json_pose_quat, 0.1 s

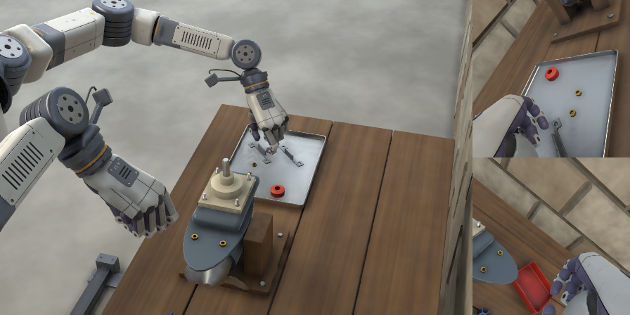R 462 -103 288, -1 0 -100, 99 -10 -1, 5, tips 17 33 106, 18 61 108, 6 44 74, -10 40 66, -21 39 60. L 543 471 20, 1 0 -100, -63 77 0, 26, tips 17 -18 107, 17 -75 108, 7 -43 74, -10 -40 64, -22 -39 59. Base. Camera 767 -799 1012, -18 76 -62, 98 20 -3
{"right": {"position": [0.462, -0.103, 0.288], "rotation": [0.003, -0.742, -0.671, 0.001], "gripper": 0.005, "thumb": [0.017, 0.033, 0.106], "index": [0.018, 0.061, 0.108], "middle": [0.006, 0.044, 0.074], "ring": [-0.010, 0.040, 0.066], "little": [-0.021, 0.039, 0.060]}, "left": {"position": [0.543, 0.471, 0.020], "rotation": [0.003, -0.337, 0.941, -0.001], "gripper": 0.026, "thumb": [0.017, -0.018, 0.107], "index": [0.017, -0.075, 0.108], "middle": [0.007, -0.043, 0.074], "ring": [-0.010, -0.040, 0.064], "little": [-0.022, -0.039, 0.059]}, "base": [0.000, 0.000, 0.000]}

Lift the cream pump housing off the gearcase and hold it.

{"right": {"thumb": [0.017, 0.033, 0.107], "index": [0.019, 0.061, 0.107], "ring": [-0.010, 0.040, 0.065]}, "left": {"position": [0.542, 0.471, 0.039], "thumb": [0.016, -0.019, 0.107], "index": [0.016, -0.076, 0.108], "middle": [0.007, -0.043, 0.073], "ring": [-0.010, -0.040, 0.065], "little": [-0.022, -0.039, 0.058]}}
